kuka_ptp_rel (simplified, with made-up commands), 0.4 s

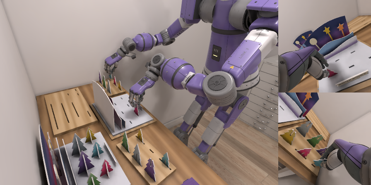R joints 13 51 -5 98 31 -48 1, 469 -429 878, 14 -29 -95, 98 19 8, 0, tips 15 37 124, 24 52 126, 7 53 126, -10 41 66. L joints 61 14 -82 100 7 -95 93, 444 -30 880, 8 0 -100, -97 -24 -7, 13, tips 15 -31 124, 24 -59 126, 7 -59 125, -10 -41 59. Torso joints 507. Base. Camera 697 573 1337, -35 -78 -52, -92 39 3

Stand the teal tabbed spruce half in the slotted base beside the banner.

R: PTP_REL {A1 6.75, A2 -5.24, A3 -4.43, A4 8.20, A5 -7.67, A6 -12.68, A7 5.74}
R: GRIP(0.2)
R: SET_thumb({thumb_x 2.4, thumb_y 10.7, thumb_z -4.4})
R: SET_index({index_x -0.4, index_y -6.5, index_z -1.4})
R: SET_middle({middle_x -0.9, middle_y -4.7, middle_z -1.8})
R: SET_ring({ring_x 0.0, ring_y 0.1, ring_z -4.7})
L: PTP_REL {A1 2.52, A2 6.79, A3 2.33, A4 6.94, A5 4.08, A6 -1.00, A7 -2.02}
L: GRIP(14.0)
L: SET_thumb({thumb_x -0.1, thumb_y -2.3, thumb_z 0.1})
L: SET_index({index_x -0.7, index_y 1.2, index_z 0.1})
L: SET_ring({ring_x 0.1, ring_y 0.2, ring_z 3.4})
